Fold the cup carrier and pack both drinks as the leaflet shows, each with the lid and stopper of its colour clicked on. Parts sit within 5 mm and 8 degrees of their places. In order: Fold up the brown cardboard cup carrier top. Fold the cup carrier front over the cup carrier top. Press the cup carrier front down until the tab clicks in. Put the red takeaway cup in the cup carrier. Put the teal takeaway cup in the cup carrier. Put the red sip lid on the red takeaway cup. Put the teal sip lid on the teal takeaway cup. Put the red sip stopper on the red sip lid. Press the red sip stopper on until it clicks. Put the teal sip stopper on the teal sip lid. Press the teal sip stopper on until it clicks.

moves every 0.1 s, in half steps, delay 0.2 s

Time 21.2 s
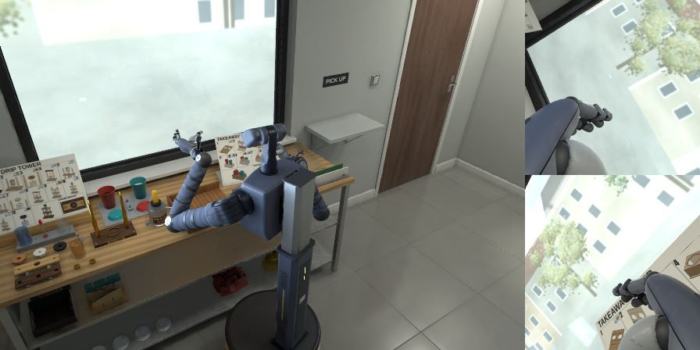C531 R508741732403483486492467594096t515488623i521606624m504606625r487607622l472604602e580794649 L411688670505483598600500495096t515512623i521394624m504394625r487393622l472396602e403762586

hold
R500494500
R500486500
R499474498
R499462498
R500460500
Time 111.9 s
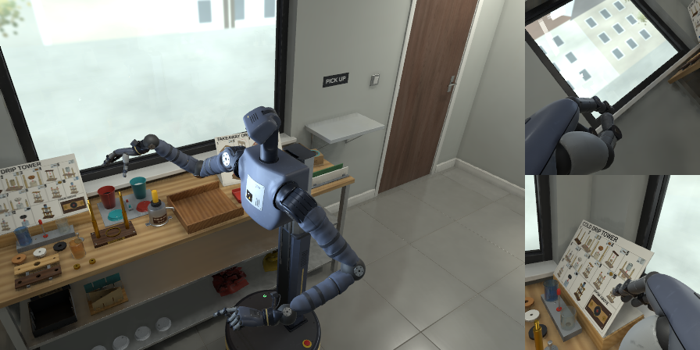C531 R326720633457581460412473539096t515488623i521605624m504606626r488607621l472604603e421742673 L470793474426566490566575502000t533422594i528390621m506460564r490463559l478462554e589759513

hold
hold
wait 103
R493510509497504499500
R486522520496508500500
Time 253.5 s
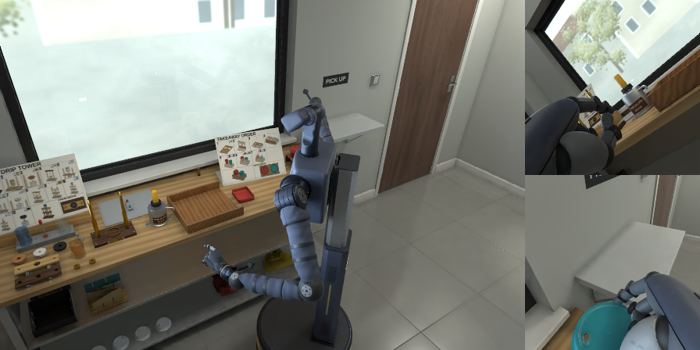C531 R575719803458579545573500568051t515503625i515593626m506545563r489542556l478541551e596739711 L442793558446566553542575449000t533422594i528390621m506460564r490463559l478462554e545759487

hold
hold
R503510501500506500500
R504520500500512500500
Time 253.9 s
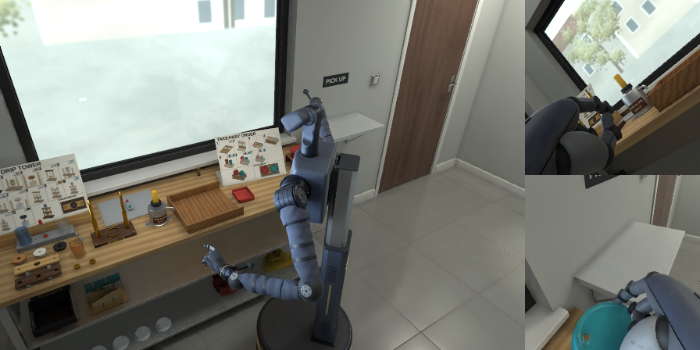C531 R575719803458579545573500568051t515503625i515593626m506545563r489542556l478541551e596739711 L442793559447566553542575449000t533422594i528390621m506460564r490463559l478462554e545759487

R507536502500522500500
R510550503500532500500
R511560502500536500500
R512562504500538500500e496518489
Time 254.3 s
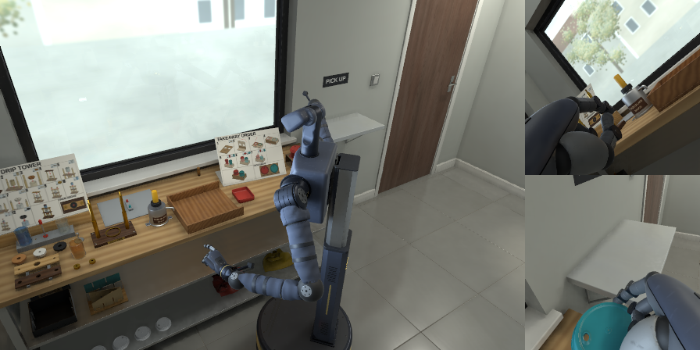C531 R576724804463579549579500561051t515503625i515593626m506545563r489542556l478541551e596741710 L442793559447566553542575449000t533422594i528390621m506460564r490463559l478462554e545759487

R512564504500538500500e495514493
R512564504500538500500e488512496
R512562504500540500500e483510500
R512564504500540500500
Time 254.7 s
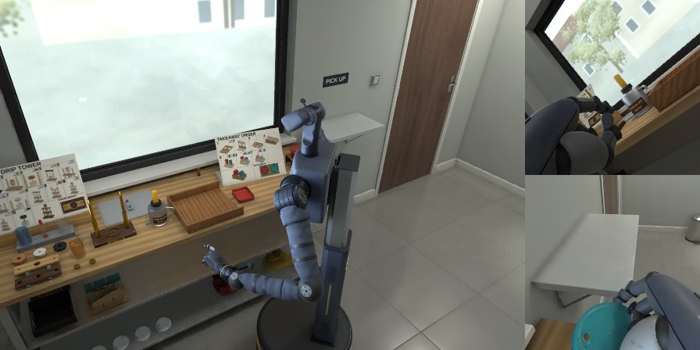C531 R579737805478579557593500536051t515503625i515593626m506545563r489542556l478541551e595746708 L442793559447566553542575449000t533422594i528390621m506460564r490463559l478462554e545759487

R512564504500538500500
R513562506500538500500
R513562506500538500500
R511560507500536500500e470496516
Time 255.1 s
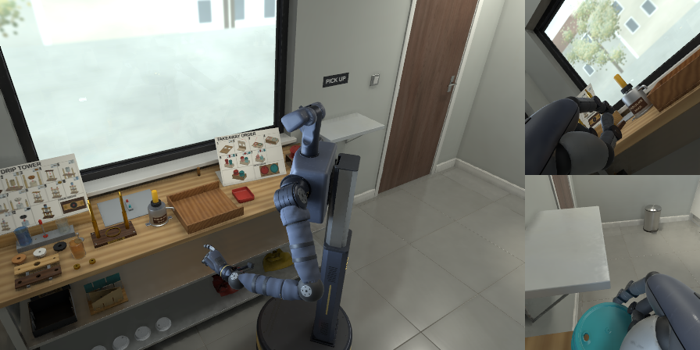C531 R582751806495579562600500507051t515503625i515593626m506545563r489542556l478541551e590748708 L442793559447566553542575449000t533422594i528390621m506460564r490463559l478462554e545759487

R510552503498532501500
R508540504498526501500
R505522502500514500500
R503508501500506500500
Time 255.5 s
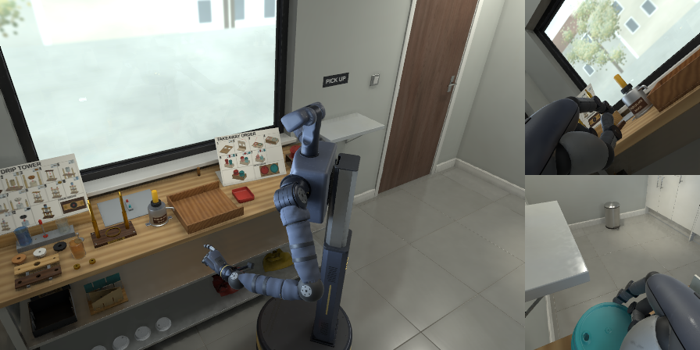C531 R586764807512579560598500480051t515503624i515593626m506545563r489542556l478541551e584748711 L442793559447566553542575449000t533422594i528390621m506460564r490463559l478462554e545759487

hold
hold
hold
R499510498
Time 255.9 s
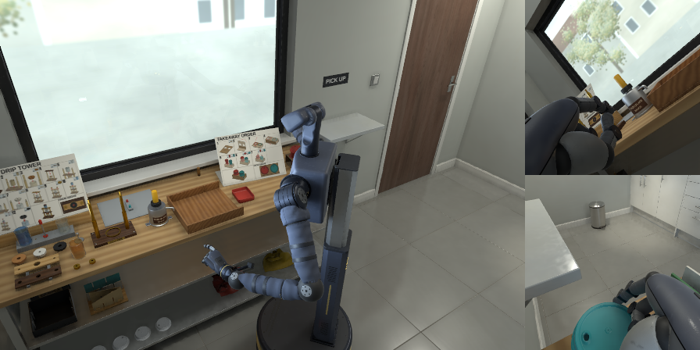C531 R587767807516579559596500473051t515503624i515593626m506545563r489542556l478541551e581747712 L442793559447566553542575449000t533422594i528390621m506460564r490463559l478462554e545759487

R499520498500498500500
R499524498
R499524498
R499526498
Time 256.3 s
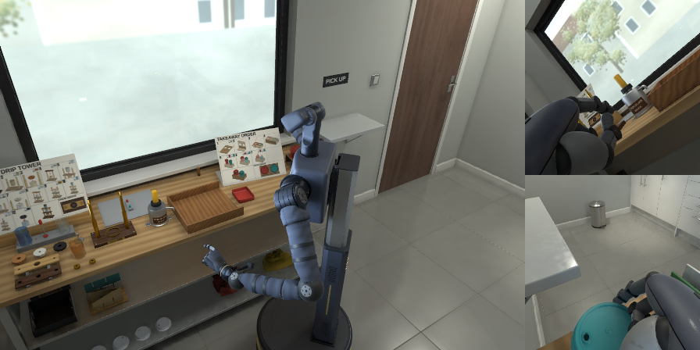C531 R586770807516579559597500474051t515503624i515593626m506545563r489542556l478541551e581748712 L442793559447566553542575449000t533422594i528390621m506460564r490463559l478462554e545759487

R500526500
R502534499
R503542501
R501544504
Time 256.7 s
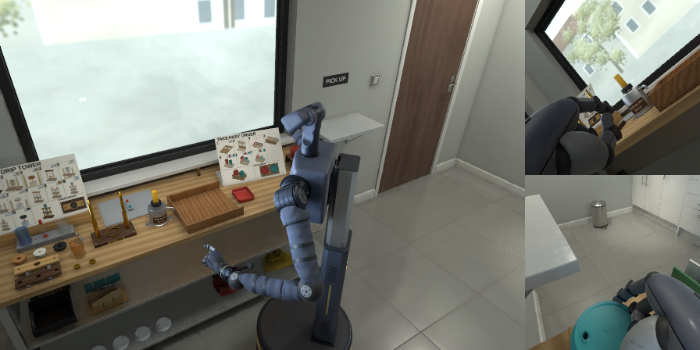C531 R586773807516578560597500474051t517503624i516594626m506545563r489542556l478541551e580750711 L442793558447566553542575449000t533422594i528390621m506460564r490463559l478462554e545759487

R501546504
R501546504494500502500t495507500i497492500m500500501
Rm500499502r500500502l501500501
Rm500499503l501499502
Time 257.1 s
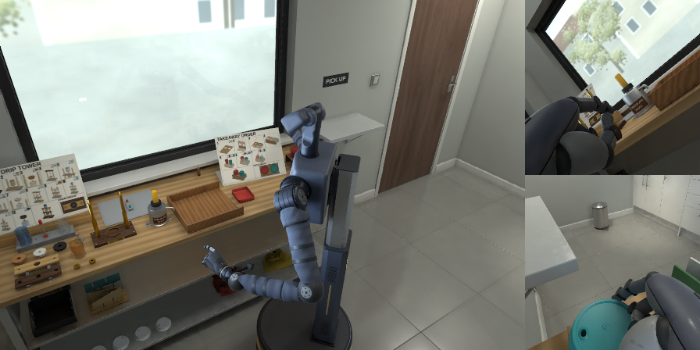C531 R586774807517577562597500474052t521503624i518595626m506545563r489542556l478541551e580750710 L442793557447566553542575449000t533422594i528390621m506460564r490463559l478462554e545759487

hold
R504536505
R504524505m500501502r500500501l500500501
R504510505
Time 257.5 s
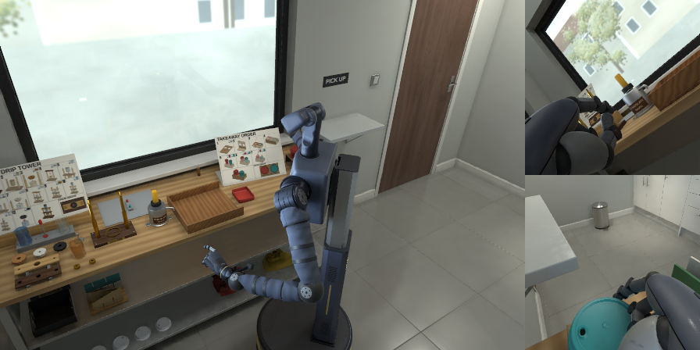C531 R586775806516577561597500475054t522502624i517598625m506543564r490542558l479541553e580751710 L442793557447566553542575449000t533422594i528390621m506460564r490463559l478462554e545759487

R503498503
R501490502t495509501m500500499r500500499l500501499e508492504
R501488502t498507501i500492502m500500499
R500488500l501500500
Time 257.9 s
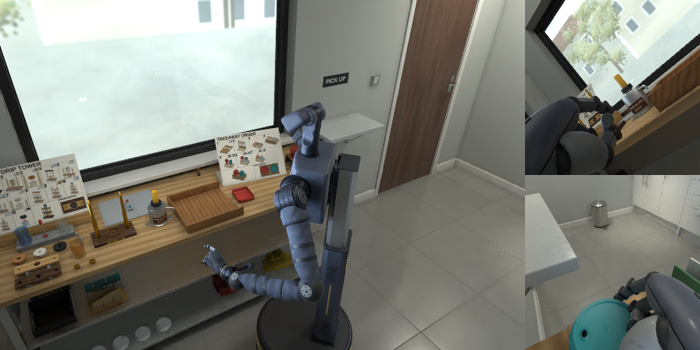C531 R586774807516578560597500475054t519501624i516597625m506544566r490542559l478541554e580750710 L442793558447566553542575449000t533422594i528390621m506460564r490463559l478462554e545759487

R500488500i500494501m500500501
R500486500t502506500
R500488500
hold
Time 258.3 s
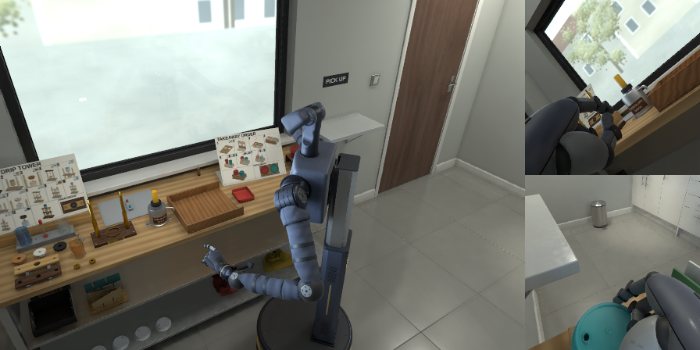C531 R586772807516579559597500474051t516503625i515594626m506544565r490542558l479541553e581749711 L442793559447566553542575449000t533422594i528390621m506460564r490463559l478462554e545759487

Rt497504500i500495500r500500501
hold
Rt497496500i500500499m500499508r500498507l501498504
Rt499494500
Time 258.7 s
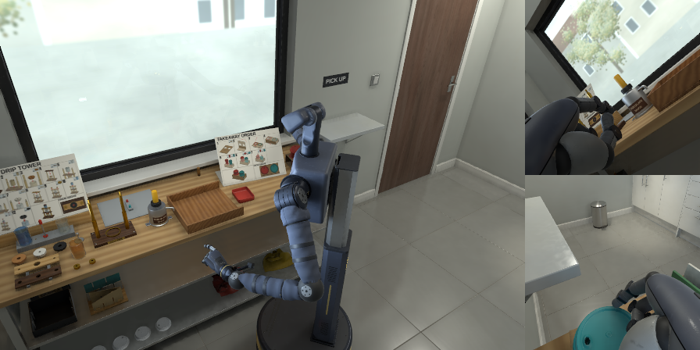C531 R586770807516579560597500474043t518509625i515589626m506544566r490542558l479541553e581749711 L442793558447566553542575449000t533422594i528390621m506460564r490463559l478462554e545759487

Rt499493500m500500506l501498503
R500500500t499494499i499502499r500500502l500500502 B500500500
Rt500490500i500511500m500500501
Rt500488499i500517498
